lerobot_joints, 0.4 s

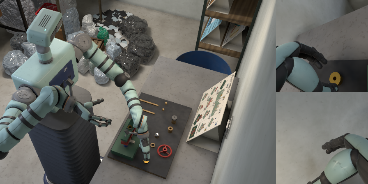R joints 82 88 -35 123 -136 82 -64, 464 -221 662, 65 71 -28, 71 -69 -9, 81, tips 13 -10 103, 18 89 104, 3 90 105. L joints 50 14 -51 63 59 -59 23, 544 -15 84, -1 0 -100, -75 66 0, 40, tips 13 -13 104, 20 -66 106, 5 -66 105. Torso joints 409. Base. Camera 892 -830 1608, -29 60 -75, 90 44 1
{"right_j1.pos": 82.3, "right_j2.pos": 88.1, "right_j3.pos": -35.2, "right_j4.pos": 122.9, "right_j5.pos": -136.3, "right_j6.pos": 81.6, "right_j7.pos": -64.1, "right_grip.pos": 100, "right_thumb_x.pos": 12.6, "right_thumb_y.pos": -10.3, "right_thumb_z.pos": 103.3, "right_index_x.pos": 17.8, "right_index_y.pos": 89.0, "right_index_z.pos": 104.3, "right_middle_x.pos": 3.4, "right_middle_y.pos": 89.6, "right_middle_z.pos": 105.3, "left_j1.pos": 50.4, "left_j2.pos": 14.2, "left_j3.pos": -50.6, "left_j4.pos": 63.2, "left_j5.pos": 58.8, "left_j6.pos": -58.9, "left_j7.pos": 23.1, "left_grip.pos": 50, "left_thumb_x.pos": 12.8, "left_thumb_y.pos": -13.0, "left_thumb_z.pos": 104.4, "left_index_x.pos": 20.1, "left_index_y.pos": -65.6, "left_index_z.pos": 105.6, "left_middle_x.pos": 5.2, "left_middle_y.pos": -65.9, "left_middle_z.pos": 105.2, "t1.pos": 409.0, "forward.pos": 0.0, "left.pos": 0.0, "turn_left.pos": 0.0}

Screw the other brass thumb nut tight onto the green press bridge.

{"right_j1.pos": 82.3, "right_j2.pos": 88.1, "right_j3.pos": -35.2, "right_j4.pos": 122.9, "right_j5.pos": -136.2, "right_j6.pos": 81.6, "right_j7.pos": -64.1, "right_grip.pos": 100, "right_thumb_x.pos": 12.6, "right_thumb_y.pos": -10.3, "right_thumb_z.pos": 103.3, "right_index_x.pos": 17.8, "right_index_y.pos": 89.0, "right_index_z.pos": 104.3, "right_middle_x.pos": 3.4, "right_middle_y.pos": 89.6, "right_middle_z.pos": 105.3, "left_j1.pos": 50.4, "left_j2.pos": 14.9, "left_j3.pos": -50.1, "left_j4.pos": 62.8, "left_j5.pos": 59.2, "left_j6.pos": -58.1, "left_j7.pos": 22.2, "left_grip.pos": 50, "left_thumb_x.pos": 12.7, "left_thumb_y.pos": -13.2, "left_thumb_z.pos": 104.4, "left_index_x.pos": 20.1, "left_index_y.pos": -65.6, "left_index_z.pos": 105.6, "left_middle_x.pos": 5.2, "left_middle_y.pos": -66.4, "left_middle_z.pos": 105.3, "t1.pos": 409.0, "forward.pos": 0.0, "left.pos": 0.0, "turn_left.pos": 0.0}
